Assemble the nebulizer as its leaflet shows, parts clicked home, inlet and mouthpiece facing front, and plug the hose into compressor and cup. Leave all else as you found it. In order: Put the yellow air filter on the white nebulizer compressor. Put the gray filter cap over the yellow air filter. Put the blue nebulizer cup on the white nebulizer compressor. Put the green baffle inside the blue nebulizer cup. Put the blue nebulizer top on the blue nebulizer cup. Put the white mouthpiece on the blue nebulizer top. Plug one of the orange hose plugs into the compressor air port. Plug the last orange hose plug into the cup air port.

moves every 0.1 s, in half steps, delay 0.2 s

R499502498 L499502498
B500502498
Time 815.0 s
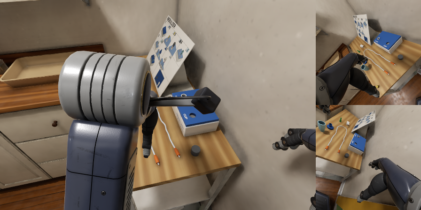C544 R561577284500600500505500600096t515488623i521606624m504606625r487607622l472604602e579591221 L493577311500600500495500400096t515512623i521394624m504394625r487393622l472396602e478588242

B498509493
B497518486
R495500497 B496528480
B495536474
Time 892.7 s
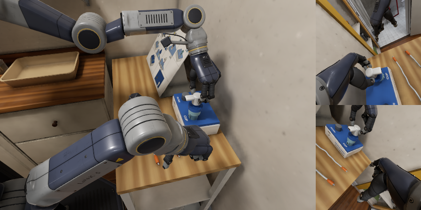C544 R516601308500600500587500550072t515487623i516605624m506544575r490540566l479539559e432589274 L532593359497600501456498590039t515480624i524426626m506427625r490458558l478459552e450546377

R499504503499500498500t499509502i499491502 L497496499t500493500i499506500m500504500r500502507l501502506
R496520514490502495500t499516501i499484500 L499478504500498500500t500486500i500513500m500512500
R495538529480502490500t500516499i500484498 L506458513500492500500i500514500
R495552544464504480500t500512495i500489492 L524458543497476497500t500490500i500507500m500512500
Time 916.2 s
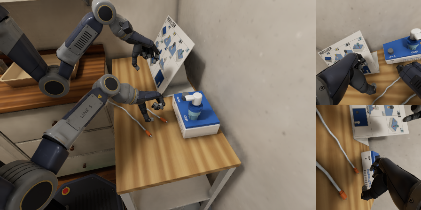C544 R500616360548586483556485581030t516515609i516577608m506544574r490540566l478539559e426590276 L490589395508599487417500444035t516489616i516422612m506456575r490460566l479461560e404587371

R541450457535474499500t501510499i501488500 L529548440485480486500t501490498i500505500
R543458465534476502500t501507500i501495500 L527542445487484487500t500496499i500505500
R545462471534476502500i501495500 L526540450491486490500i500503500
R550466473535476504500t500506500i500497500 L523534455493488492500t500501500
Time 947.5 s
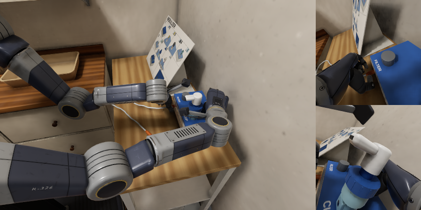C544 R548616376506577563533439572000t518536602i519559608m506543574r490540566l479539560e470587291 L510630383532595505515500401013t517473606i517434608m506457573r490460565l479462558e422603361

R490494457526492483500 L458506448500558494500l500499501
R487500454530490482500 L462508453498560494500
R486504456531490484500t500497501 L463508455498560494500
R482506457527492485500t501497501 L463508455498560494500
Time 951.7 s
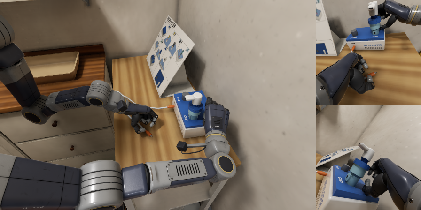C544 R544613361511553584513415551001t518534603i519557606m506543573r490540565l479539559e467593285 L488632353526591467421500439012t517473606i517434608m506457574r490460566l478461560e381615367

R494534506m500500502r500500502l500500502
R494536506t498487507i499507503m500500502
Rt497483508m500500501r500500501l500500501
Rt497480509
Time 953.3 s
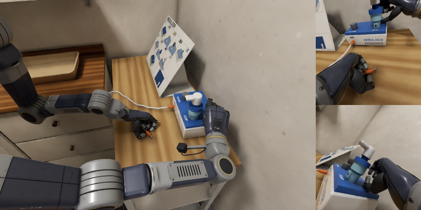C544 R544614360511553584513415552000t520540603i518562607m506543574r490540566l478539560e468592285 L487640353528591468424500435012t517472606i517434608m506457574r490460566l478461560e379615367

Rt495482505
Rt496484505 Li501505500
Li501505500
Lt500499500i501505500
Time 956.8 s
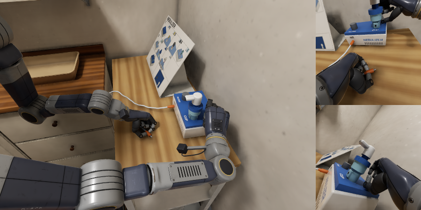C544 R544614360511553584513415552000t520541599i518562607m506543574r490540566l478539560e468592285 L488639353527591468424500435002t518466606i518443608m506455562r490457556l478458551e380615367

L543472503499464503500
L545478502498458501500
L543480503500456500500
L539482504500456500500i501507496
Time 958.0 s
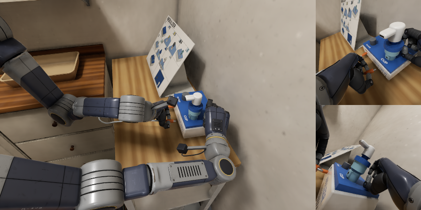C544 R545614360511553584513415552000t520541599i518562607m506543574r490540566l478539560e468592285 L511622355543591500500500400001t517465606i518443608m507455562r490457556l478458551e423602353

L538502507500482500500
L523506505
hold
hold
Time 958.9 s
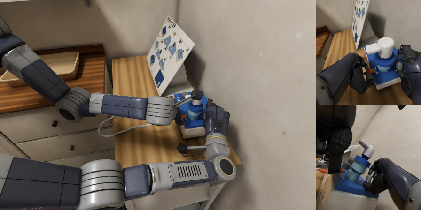C544 R545614360511553584513415552000t520541599i518562607m506543574r490540566l478539560e468592285 L519620356542590508520500402001t517465606i518443608m507455562r490457556l478458551e432593350

Rt496484506 L506506504
hold
hold
hold
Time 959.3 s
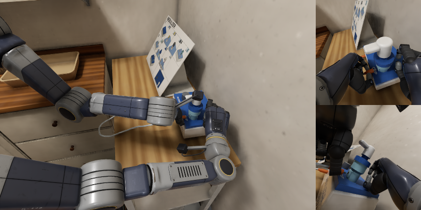C544 R545614360511553584513415552000t520542600i518562607m506543574r490540566l478539560e468592285 L520620357542590508520500402001t517465606i518443608m507455562r490457556l478458551e432593350

hold
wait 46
L508502504498498507500
L512498505499498511500
L514498504498498507500i502508495
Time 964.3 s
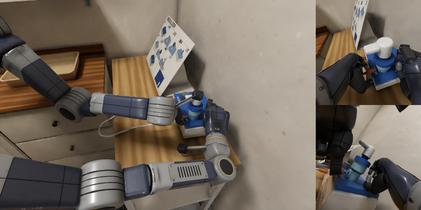C544 R544614360511553584513415552000t520542600i518562607m506543574r490540566l478539560e468592285 L520620357540591508520500402001t517465606i518443608m507455562r490457556l478458551e433592349

L514504504t501493497
Li502509495
L508504504t502491496i502510494
Lt502489495i502512493
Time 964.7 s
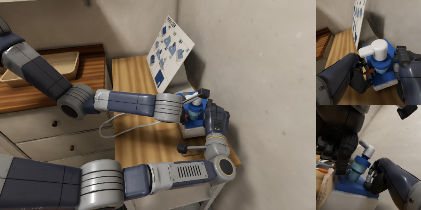C544 R544614360511553584513415552000t520542600i518562607m506543574r490540566l478539560e468592285 L521620357537592508521500402001t517465606i519443607m507455562r490457556l478458551e436589349

L507504502t502487493i501513491
Lt503485492i501515490
Lt504483491i504516490
Lt503484491
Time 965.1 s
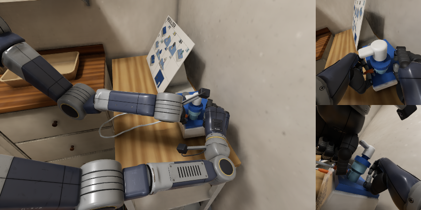C544 R544614360511553584513415552000t520542600i518562607m506543574r490540566l478539560e468592285 L522620357537592508521500402001t517465605i520444607m507455562r490457556l478458551e436589349

Li503516489
hold
hold
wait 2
L509502501
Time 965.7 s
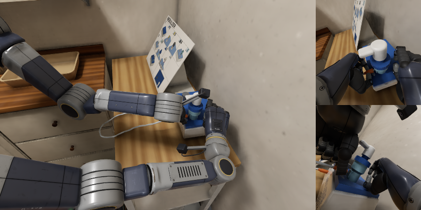C544 R544614360511553584513415552000t520542600i518562607m506543574r490540566l478539560e468592285 L522620357537592508521500402001t517465606i519444607m507455562r490457556l478458551e436589349

Rt497483506 L511502501
L513502502
L516502503
L520500502
L522500503
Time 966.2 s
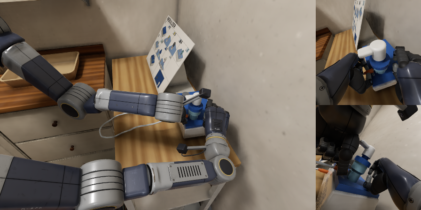C544 R544614360511553584513415552000t520541600i518562607m506543574r490540566l478539560e468592285 L522620357537593508521500402001t516465605i519444607m507455562r490457556l478458551e437588349

L524502503
R492540509 L521502502
hold
R492540509
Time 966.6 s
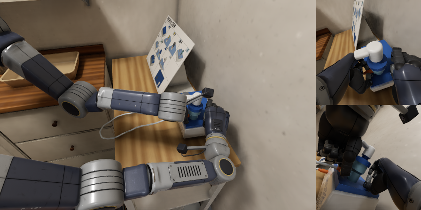C544 R544614360511553584513415552000t520541600i518562607m506543574r490540566l478539560e469592285 L524619357537593508522500402001t516465605i519444607m507455562r490457556l478458551e438586349

Rt498483506 L513502502
L509502503
L505504503
L503504501
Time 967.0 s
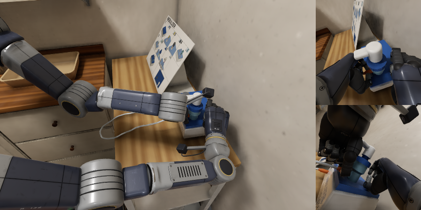C544 R544614360511553584513415551000t520542600i518562607m506543574r490540566l478539560e469592285 L524619357537592508521500402001t515465605i519444607m507455562r490457556l478458551e438587349

L503504501
hold
hold
hold
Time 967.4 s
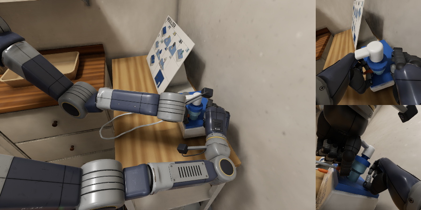C544 R545614360511553584513415552000t521541600i518562607m506543574r490540566l478539560e469592285 L524619357538592508521500402001t516465605i519444607m507455562r490457556l478458551e437587349

hold
Rt496483506
hold
hold
hold
hold
hold
hold
Rt496484506
hold
hold
hold
Rt495483506 Lt502484491i503516490
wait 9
Rt496483506
hold
hold
hold
hold
hold
Lt502487493i502513492
Lt501495497i501506497
Lt500501500i500499500
Lt500502500i499498500
Lt500504501i499497500
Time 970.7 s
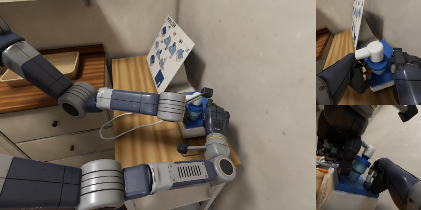C544 R545614360511553584513415552000t520542599i518562607m506543574r490540566l478539560e468592285 L524619357538592508521499402001t516465605i520443608m507455562r490457556l478458551e437587349

Lt500504500i499497499
Lt500509500i499489499m500501505r500501502l500501501
Lt501506500i499491500m500501506r500502506l501502505
Lr500501505l500502504
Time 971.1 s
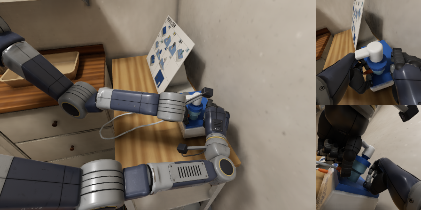C544 R545614360511553584513415552000t520542599i518562607m506543574r490540566l478539560e468592285 L524619357538592508521500402007t516469606i518439608m507455562r490457556l478458551e437587349

Lm500500506r500501503l501502506
R490538509 Lm500500505r500502503
R490522509 Lm500501505r500502504l501500504
R490502507 L501504502r500501503l500500502
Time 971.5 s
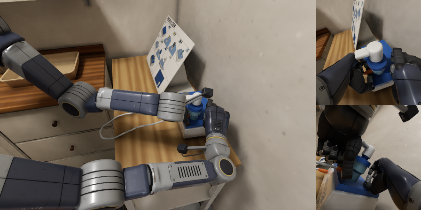C544 R545614360511553584513415552000t520542599i518562607m506543574r490540566l478539560e468592285 L524619357538592508521500402016t517474606i517431608m507456570r490459561l478461556e437587349

R492484496 L489490499500504500500r500500502
R496470480500498500500t498486504 L472472497500508500500r500499501l500500501
R494460454494500500500t499489503 L454458500500516500500r500499501
R487456435488500502500t500500502 L443450506502526499500t500504501i499497500
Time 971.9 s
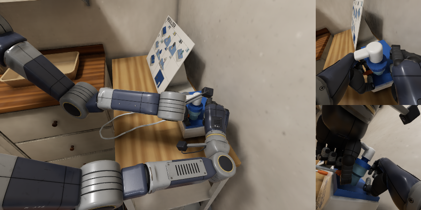C544 R544612360510554583514416553008t517529605i518562607m506543574r490540566l478539560e465595285 L523618358537592507519499402016t517474606i517431608m507457574r490461565l478461559e435590349

R483460428484500503500t501507500 L437448514502534499500t499511503i498489503r500500501
R485462427482500504500t501503500i499508500 L437448518500536500500t497515509i498487507
R479464427482498502500t498490500i498517500 L439448520500534500500t498512508i499489507
R473464429482498502500t499487502i498516502 L443450518500530500500i499494505
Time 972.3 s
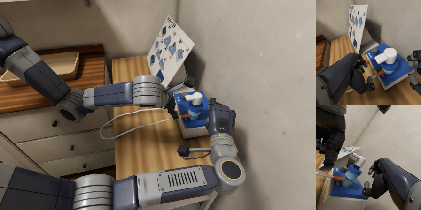C544 R542602346510562578515422561010t517528607i518562607m506543574r490540566l478539560e461600277 L511606359539592499498500400025t516481608i516425610m507457574r490460566l479461560e425600355

R466466433482500504500t499489501 L452458513500522500500
R461468437484500503500t500495501i499504501 L463470510501512502500
R465474448488498502500 L479484507
R473480460
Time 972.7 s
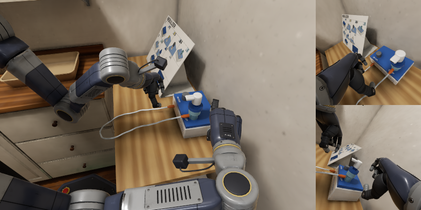C544 R536595330509573568517431571030t516516608i516578609m506543574r490540566l478539560e459602271 L499596362538592491478500402039t515490615i515416616m507457574r490460566l479461560e421604358

R484490478498498501500
hold
hold
hold
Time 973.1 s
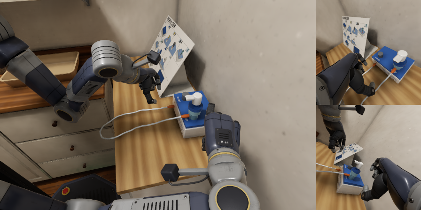C544 R531591323508575565516435574032t516515608i516579609m506543574r490540566l478539560e458603269 L498595362537593491478500403039t515490615i515416616m507457574r490460566l479461560e421604358

hold
hold
L496500499
L493498498
hold
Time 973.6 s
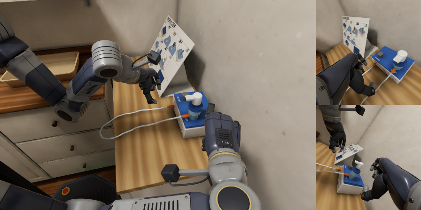C544 R531591323508575565516434574032t516515608i516579609m506543574r490540566l478539560e458603269 L498595362537593491478500402039t515490615i515416616m507457574r490460566l479461560e421604358

hold
hold
hold
hold
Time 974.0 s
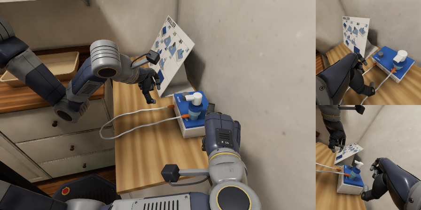C544 R531591323508575565516434574032t516515608i516579609m506543574r490540566l478539560e458603269 L497594362537593491478500403039t515490615i515416616m507457574r490460566l479461560e421604358

hold
hold
hold
hold
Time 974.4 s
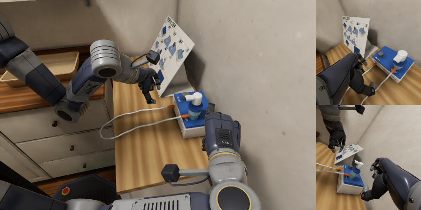C544 R531591323508575565516434574032t516515608i516579609m506543574r490540566l478539560e458603269 L497594362537593491478500403039t515490615i515416616m507457574r490460566l479461560e421604358

hold
hold
hold
hold
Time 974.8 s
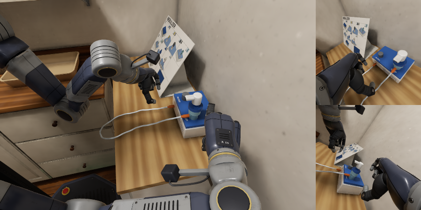C544 R531591323508575565516434574032t516515608i516579609m506543574r490540566l478539560e458603269 L497594362537593491478500403039t515490615i515416616m507457574r490460566l479461560e421604358

done
